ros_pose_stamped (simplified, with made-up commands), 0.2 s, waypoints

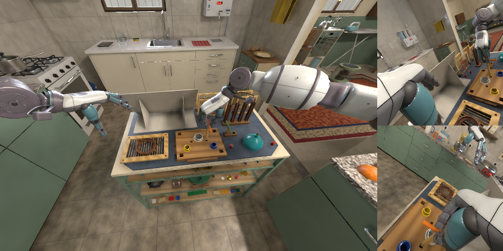R 626 -228 171, 0 -1 -100, 8 100 -1, 5, tips 21 45 153, 29 71 154, 6 70 154. L 646 181 280, 8 -29 -95, -72 65 -25, 119, tips 21 14 152, 30 -130 154, 6 -130 154. Base. Head -14 46. Camera 209 -19 628, 68 -16 -72, -24 -97 0
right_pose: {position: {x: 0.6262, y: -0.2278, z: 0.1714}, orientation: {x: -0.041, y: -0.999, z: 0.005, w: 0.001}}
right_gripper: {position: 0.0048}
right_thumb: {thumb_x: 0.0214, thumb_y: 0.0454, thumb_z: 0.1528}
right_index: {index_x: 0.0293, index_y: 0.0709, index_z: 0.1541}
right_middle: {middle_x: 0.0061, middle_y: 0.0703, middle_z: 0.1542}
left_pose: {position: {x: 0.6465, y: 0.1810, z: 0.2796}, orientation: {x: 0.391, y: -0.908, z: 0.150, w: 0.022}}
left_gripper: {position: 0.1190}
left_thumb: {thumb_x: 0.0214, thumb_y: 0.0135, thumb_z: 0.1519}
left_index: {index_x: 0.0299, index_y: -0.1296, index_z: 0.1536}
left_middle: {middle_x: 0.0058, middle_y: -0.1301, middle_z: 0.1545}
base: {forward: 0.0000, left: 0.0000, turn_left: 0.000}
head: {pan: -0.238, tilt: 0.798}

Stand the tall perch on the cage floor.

right_pose: {position: {x: 0.6249, y: -0.2286, z: 0.1629}, orientation: {x: -0.040, y: -0.999, z: 0.005, w: 0.001}}
right_gripper: {position: 0.0000}
right_thumb: {thumb_x: 0.0226, thumb_y: 0.0582, thumb_z: 0.1487}
right_index: {index_x: 0.0291, index_y: 0.0629, index_z: 0.1514}
right_middle: {middle_x: 0.0064, middle_y: 0.0655, middle_z: 0.1522}
left_pose: {position: {x: 0.6464, y: 0.1808, z: 0.2797}, orientation: {x: 0.391, y: -0.908, z: 0.149, w: 0.022}}
base: {forward: 0.0000, left: -0.0001, turn_left: 0.000}
